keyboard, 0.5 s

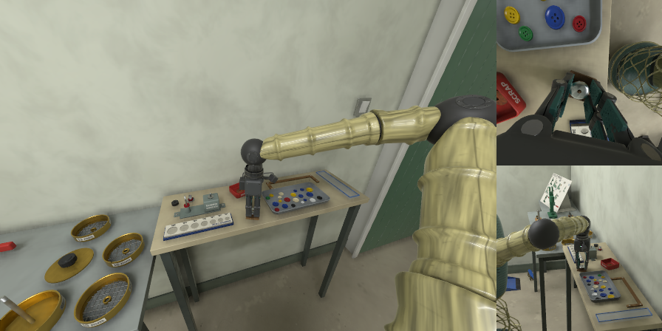R 18 432 485, -1 100 1, -7 1 -100, 30. Camera 465, 0 46 89, 100 0 0

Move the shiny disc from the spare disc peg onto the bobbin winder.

> a6 r46 x6
